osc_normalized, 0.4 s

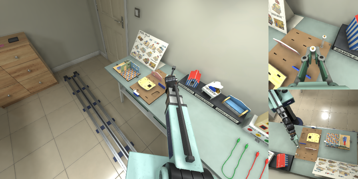R 789 -44 97, 80 -18 -57, -22 -98 0, 8. Base. Camera 31 180 789, 64 8 -77, 13 -99 0

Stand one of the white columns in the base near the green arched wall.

[0.147, 0.526, 0.170, 0.000, 0.000, 0.000, 1.00, 0.000, 0.000, 0.000]
